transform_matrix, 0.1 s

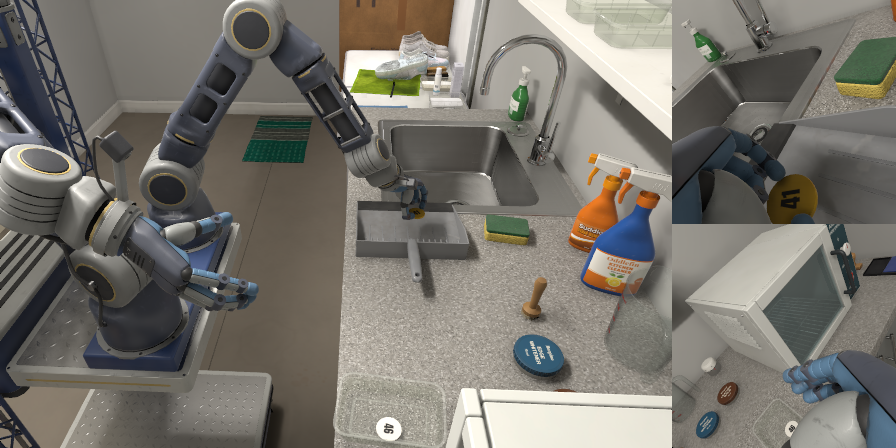R 450 -296 343, 79 52 -32, 41 -84 -37, 81, tips 13 -10 103, 18 89 104, 3 90 105, -11 90 102. L 729 189 57, 27 -19 -94, -56 -83 0, 21, tips 14 -16 91, 14 -62 92, 5 -37 54, -8 -35 48. Camera 587 -703 702, -4 79 -61, 100 5 0
right matrix: 0.459 0.406 0.790 0.450 -0.160 -0.837 0.523 -0.296 0.874 -0.367 -0.320 0.343; gripper: 0.081; thumb: 0.013 -0.010 0.103; index: 0.018 0.089 0.104; middle: 0.003 0.090 0.105; ring: -0.011 0.090 0.102
left matrix: 0.779 -0.564 0.273 0.729 -0.532 -0.826 -0.187 0.189 0.331 0.000 -0.944 0.057; gripper: 0.021; thumb: 0.014 -0.016 0.091; index: 0.014 -0.062 0.092; middle: 0.005 -0.037 0.054; ring: -0.008 -0.035 0.048

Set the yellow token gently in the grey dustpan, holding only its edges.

left matrix: 0.780 -0.563 0.273 0.729 -0.532 -0.826 -0.186 0.188 0.330 0.000 -0.944 0.055; gripper: 0.006; thumb: 0.014 -0.019 0.090; index: 0.014 -0.056 0.091
